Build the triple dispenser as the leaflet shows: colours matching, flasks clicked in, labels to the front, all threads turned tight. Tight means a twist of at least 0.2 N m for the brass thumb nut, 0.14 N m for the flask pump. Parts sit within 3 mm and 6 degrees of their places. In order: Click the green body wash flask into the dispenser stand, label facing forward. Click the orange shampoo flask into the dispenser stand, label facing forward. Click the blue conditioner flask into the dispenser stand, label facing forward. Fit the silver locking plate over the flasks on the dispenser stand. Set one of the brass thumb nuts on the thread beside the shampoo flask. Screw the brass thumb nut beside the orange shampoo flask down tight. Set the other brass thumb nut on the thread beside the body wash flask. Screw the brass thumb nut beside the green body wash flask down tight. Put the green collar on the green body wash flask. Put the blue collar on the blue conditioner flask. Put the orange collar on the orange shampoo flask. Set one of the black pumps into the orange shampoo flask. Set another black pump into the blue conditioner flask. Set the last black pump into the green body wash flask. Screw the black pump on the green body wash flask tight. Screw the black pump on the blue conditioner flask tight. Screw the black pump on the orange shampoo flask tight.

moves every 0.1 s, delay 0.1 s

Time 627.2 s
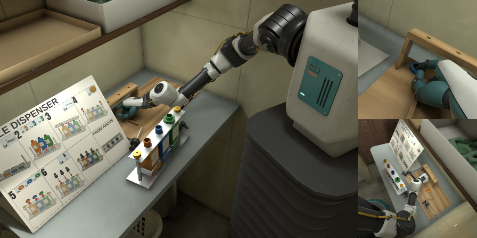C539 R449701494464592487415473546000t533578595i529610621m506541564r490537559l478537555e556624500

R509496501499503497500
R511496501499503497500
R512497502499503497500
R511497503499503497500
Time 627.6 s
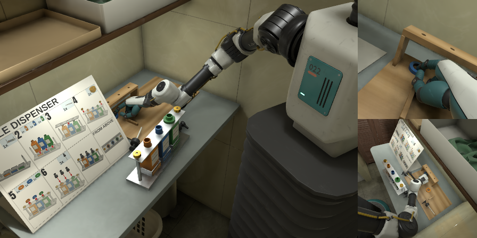C539 R452700495467593487416477549000t533578595i529610621m506541564r490537559l478537555e556620503

R511497502499503496500
R512497501499504497500
R513497500499504498500
R513497500499505498500
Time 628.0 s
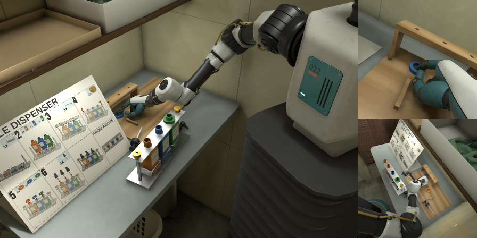C539 R457700496470595487418482554000t533578595i529610621m506541564r490537559l478537555e556614507

R513497500499505498500
R512498499499504499500
R512498499499504499500
R512498499499504499500
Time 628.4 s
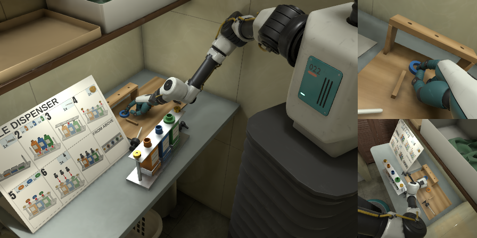C539 R463699496471595487421484560000t533578595i529610621m506541564r490537559l478537555e556608509

R513497498499504498500
R513497497500504498500
R512498497501504499500
R512498496500503499500
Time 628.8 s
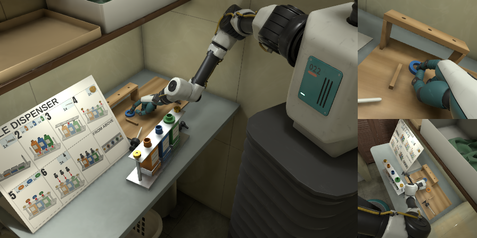C539 R468699496472595488425486565000t533578595i529610621m506541564r490537559l478537555e554603511

R512498496500503499500
R511497496501503499500
R511498497501503499500
R508498497500502499500
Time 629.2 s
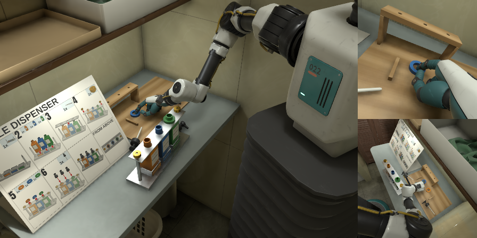C539 R473699495472596489428487568000t533578595i529610621m506541564r490537559l478537555e554601511

R506498497500502499500
hold
hold
hold
